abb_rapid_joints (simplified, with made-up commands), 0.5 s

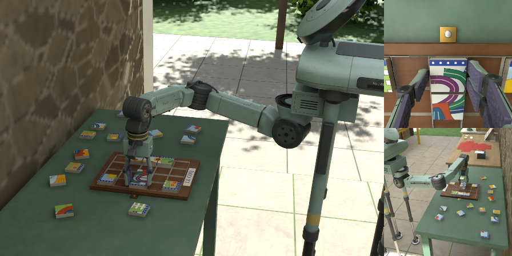R joints 10 100 -80 91 -80 99 -16, 657 324 874, 0 0 -100, 99 16 0, 56. Torso joints 573. Base. Camera 56 1573 1676, 29 -86 -41, -94 -33 2
MoveAbsJ [9.5,99.5,-80.4,91.3,-80.2,99.3,-16.1], v10, fine, tool0;
g_MoveTo 55.7;
Set_torso [572.6];
Set_base [0.0,0.0,0.0];

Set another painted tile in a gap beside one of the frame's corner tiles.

MoveAbsJ [9.2,100.3,-79.7,90.7,-79.5,100.0,-16.1], v10, fine, tool0;
g_MoveTo 63.1;
